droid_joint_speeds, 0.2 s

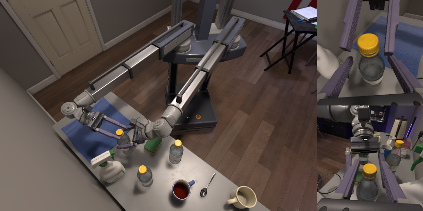R joints 46 202 202 71 -112 83, 695 -545 220, 38 88 -29, 92 -40 0, 46. L joints -38 225 237 52 -68 107, 694 -555 154, -15 -81 -57, -98 18 0, 80. Torso joints 602. Camera 1026 -389 868, -58 3 -81, 8 100 -2

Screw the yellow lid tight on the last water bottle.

[-0.02, 0.004, 0.004, -0.10, -0.02, -0.08, 0.42, -0.02, 0.018, 0.007, -0.29, -0.11, 0.09, 0.00, 0.000]
